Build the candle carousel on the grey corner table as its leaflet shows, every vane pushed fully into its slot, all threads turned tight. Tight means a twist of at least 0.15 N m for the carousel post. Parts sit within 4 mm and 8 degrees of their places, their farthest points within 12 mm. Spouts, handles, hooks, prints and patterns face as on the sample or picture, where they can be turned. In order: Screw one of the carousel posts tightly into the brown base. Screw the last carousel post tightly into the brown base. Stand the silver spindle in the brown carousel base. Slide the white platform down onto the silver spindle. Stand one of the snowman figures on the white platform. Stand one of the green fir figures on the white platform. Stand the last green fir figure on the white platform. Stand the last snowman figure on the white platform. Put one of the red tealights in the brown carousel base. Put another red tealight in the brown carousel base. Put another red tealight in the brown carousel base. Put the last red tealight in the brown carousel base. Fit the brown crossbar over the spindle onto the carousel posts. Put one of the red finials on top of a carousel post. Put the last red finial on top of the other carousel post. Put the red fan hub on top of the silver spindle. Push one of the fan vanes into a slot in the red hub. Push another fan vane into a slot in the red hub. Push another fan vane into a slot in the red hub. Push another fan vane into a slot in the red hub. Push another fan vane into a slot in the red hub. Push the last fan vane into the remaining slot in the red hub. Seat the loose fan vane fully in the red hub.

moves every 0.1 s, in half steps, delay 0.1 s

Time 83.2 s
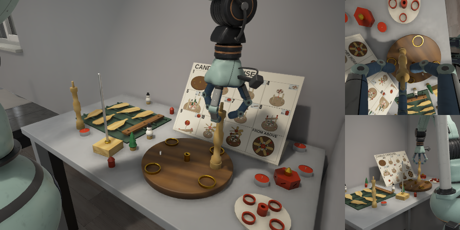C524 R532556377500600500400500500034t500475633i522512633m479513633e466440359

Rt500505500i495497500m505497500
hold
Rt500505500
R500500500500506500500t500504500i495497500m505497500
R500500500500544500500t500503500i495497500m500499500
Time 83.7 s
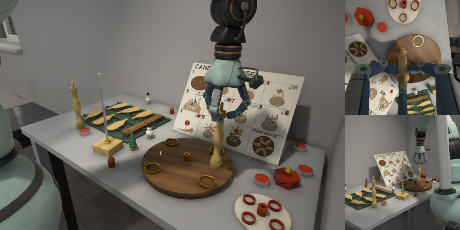C524 R532556377500600500400500501024t500480633i517510633m483510633e466440359

R500502500500586500500t500499500i499500499m501499499
R500502500500606500500t500501498i496499497m504497497
R500502500500612500500t500503497i493497495m508494495
R500500500500610500500t500505496i491496494m509494494
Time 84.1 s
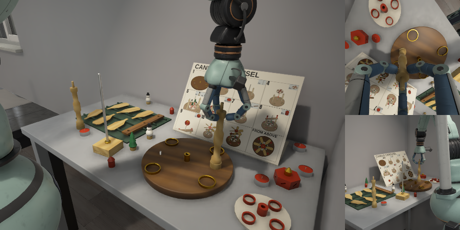C524 R531556377500600500420500560022t500481632i516509633m483510633e466440359

R502500500500608500500
R502500500500610500500t500504498
R502498500500610500500
R500498498500610500500
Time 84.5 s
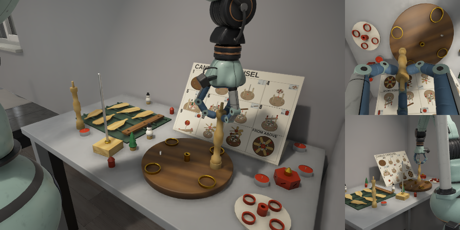C524 R531556377500600500490500599021t500481632i516508632m484510632e466440359

R500498498500610500500
R502498498502610500500
R502498498502608500500
R500498498500610500500
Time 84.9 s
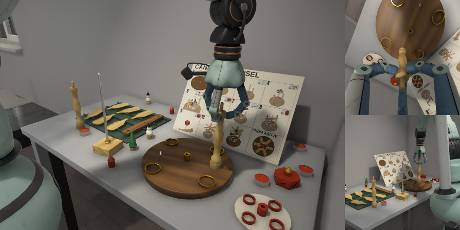C524 R532556377500600501566499575021t500481632i516508632m485510632e466440359

R500498498500612500500
R500498498500610500500
R500498498500610500500
R500500498500610500500
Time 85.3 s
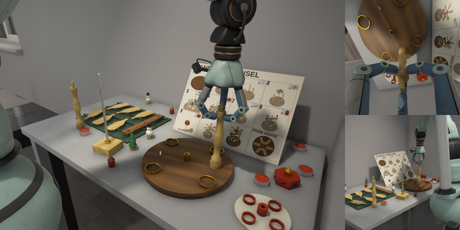C524 R532556377500600500600500501021t500481632i516508632m485510632e466440359

R500500498502610500500
R500498498502612500500
R500498500500610500500
R500500500500608500500
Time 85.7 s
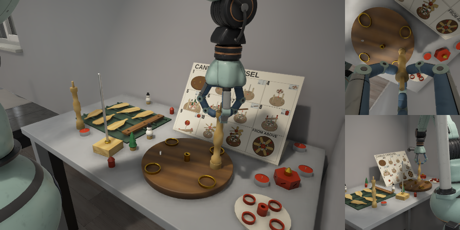C524 R532556377500600501569500428021t500481632i516507632m485509632e467440359

R498500500500610500500
R498498500500610500500
R500498500500610500500
R500500500500610500500
